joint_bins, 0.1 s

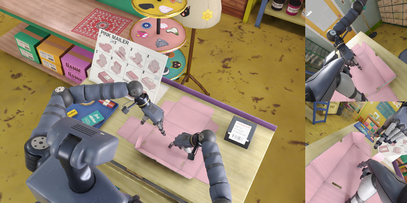R joints 54 30 -60 81 87 -69 -54, 541 -78 873, 2 1 -100, -2 100 1, 73, tips 14 -14 122, 15 105 124, 6 44 75, -10 40 66, -21 39 60. L joints 73 37 -75 93 98 -65 -38, 524 66 974, 0 0 -100, -5 100 0, 72, tips 15 12 123, 15 -106 124, 6 -44 74, -10 -41 66, -21 -39 59. Torso joints 721. Base. Camera -199 -405 2190, 54 35 -76, 56 -83 1

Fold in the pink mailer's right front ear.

133 132 130 138 128 123 138 158 128 128 128 128 128 128 128 128 128 128 128 128 128 128 128 128 129 128 130 128 128 129 191 128 128 128 128 128 128 128 128 128 128 128 128 128 128 128 128 128 128 128
